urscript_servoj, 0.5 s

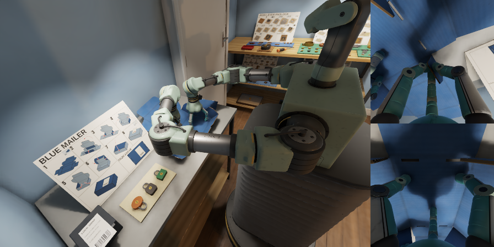R joints 75 19 -77 85 116 -119 -51, 534 -72 17, -1 0 -100, -90 43 1, 100, tips 0 -57 146, 52 29 147, -48 32 146. L joints 88 22 -90 84 110 -102 8, 592 93 65, 19 1 -98, -5 100 0, 0, tips 0 7 145, 3 -5 145, -6 -5 144. Torso joints 340. Base. Camera 94 581 677, 48 -59 -65, -84 -53 -13
servoj([1.3143, 0.3342, -1.3446, 1.4889, 2.0328, -2.0814, -0.8824]) # right
rq_move(75) # right
set_thumb([0.000, -0.057, 0.146]) # right
set_index([0.052, 0.029, 0.147]) # right
set_middle([-0.048, 0.032, 0.146]) # right
servoj([1.5380, 0.3770, -1.5660, 1.4712, 1.9228, -1.7861, 0.1343]) # left
rq_move(255) # left
set_thumb([0.000, 0.007, 0.145]) # left
set_index([0.003, -0.005, 0.145]) # left
set_middle([-0.006, -0.005, 0.144]) # left
set_torso([0.340])
set_base([0.000, 0.000, 0.0000])

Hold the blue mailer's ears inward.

servoj([1.2834, 0.3354, -1.3408, 1.4820, 1.9878, -2.0625, -0.8952]) # right
rq_move(102) # right
set_thumb([0.000, -0.057, 0.147]) # right
set_index([0.041, 0.026, 0.148]) # right
set_middle([-0.045, 0.026, 0.148]) # right
servoj([1.4894, 0.4110, -1.6120, 1.6458, 1.8335, -1.7450, 0.2704]) # left
rq_move(190) # left
set_thumb([0.000, -0.020, 0.126]) # left
set_index([-0.027, 0.016, 0.113]) # left
set_middle([0.024, 0.013, 0.116]) # left
set_torso([0.339])
set_base([0.000, 0.000, -0.0001])
